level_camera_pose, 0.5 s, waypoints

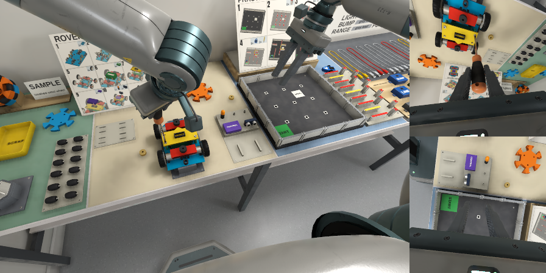R 258 407 559, -29 95 -8, -27 0 96, 40. L -127 357 355, -37 82 44, -75 3 -67, 33. Base. Camera 587, 0 80 60, 100 0 0
R564602390471595492473500596040 L468589339463582544425503433033 B500500500

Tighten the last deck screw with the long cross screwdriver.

L468590339500583556400502498000
